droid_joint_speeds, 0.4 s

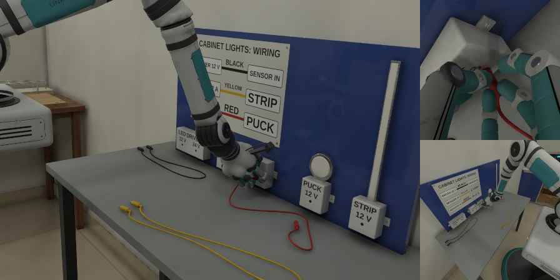R joints 19 55 103 -44 -31 -140, 719 -136 862, 74 12 -66, -67 24 -71, 11, tips 0 -10 144, 27 -9 147, 11 11 146, -9 12 146, -27 -9 147. Torso joints 752. Base. Camera -113 -912 1301, 62 73 -29, 77 -64 5

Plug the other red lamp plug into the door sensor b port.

[0.02, -0.04, 0.13, 0.08, -0.08, -0.12, 0.73, 0.000, -0.041, 0.008, -0.005, 0.003, 0.000, 0.030, 0.045, 0.010, -0.037, 0.053, 0.012, 0.005, 0.003, 0.000, 0.000, 0.000, 0.000, 0.000]
